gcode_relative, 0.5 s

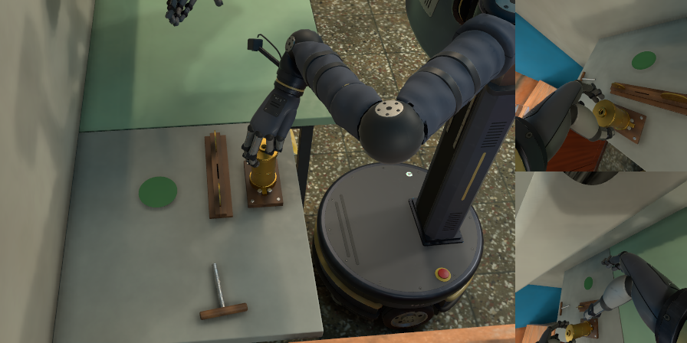R 601 -82 253, 7 96 -28, 91 -18 -38, 96, tips 15 -12 123, 21 106 124, 4 106 125, -13 107 122, -28 104 102. L 482 217 123, 1 -1 -100, -65 -76 0, 63, tips 15 -8 125, 24 -86 126, 6 -86 126, -10 -40 66, -22 -39 59. Camera 593 1014 1057, -8 -62 -78, -99 11 1

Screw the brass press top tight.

T2 G91 G1 X-0.1 Y0.6 Z0.0 A0.2 B0.3 C2.0 S63.3
